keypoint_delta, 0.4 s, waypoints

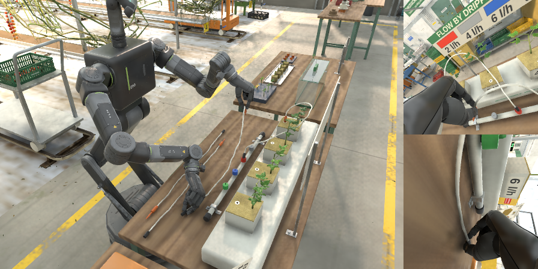R -71 905 826, -53 64 -56, 73 0 -68, 1, tips 15 37 125, 15 62 127, 6 44 74, -10 41 66, -21 39 60. L 182 646 1186, 7 99 -7, -97 9 24, 0, tips 15 -39 125, 16 -56 126, 7 -44 68, -10 -41 60, -22 -40 55. Base. Camera 917, -1 56 83, 100 1 0

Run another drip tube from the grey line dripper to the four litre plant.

R499501500503501498497502504t502518493i504478492m500500497r500500497l500500498 L500500500t501491497i501510497m500500500r500500500l500500501 B500500500
